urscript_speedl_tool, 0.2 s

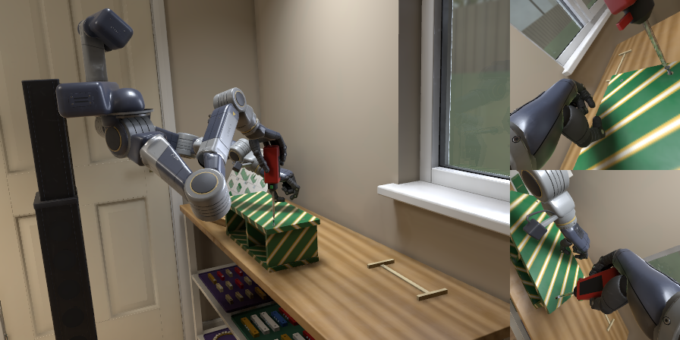R 24 250 1294, 19 98 -1, 59 -10 80, 36, tips 1 19 123, 23 67 125, 6 75 126, -12 78 122, -27 68 109. L 87 397 1424, 29 95 -8, -85 30 44, 8, tips 18 -30 107, 18 -64 108, 6 -43 74, -10 -40 66, -22 -39 59. Base. Camera 1330, -1 20 98, 100 6 0

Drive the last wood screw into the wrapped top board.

speedl(in_tool([0.006, -0.003, 0.005, 0.00, 0.00, 0.00]), a=5) # right
rq_move(199) # right
set_thumb([0.004, -0.005, 0.002]) # right
set_index([0.000, 0.005, 0.001]) # right
set_middle([0.000, 0.000, 0.000]) # right
set_ring([0.000, 0.000, 0.000]) # right
set_little([0.000, 0.000, 0.000]) # right
speedl(in_tool([0.000, 0.000, 0.000, 0.00, 0.00, 0.00]), a=5) # left
rq_move(233) # left
set_thumb([0.000, 0.000, 0.000]) # left
set_index([0.000, 0.000, 0.000]) # left
set_middle([0.000, 0.000, 0.000]) # left
set_ring([0.000, 0.000, 0.000]) # left
set_little([0.000, 0.000, 0.000]) # left
set_base([0.000, 0.000, 0.00])
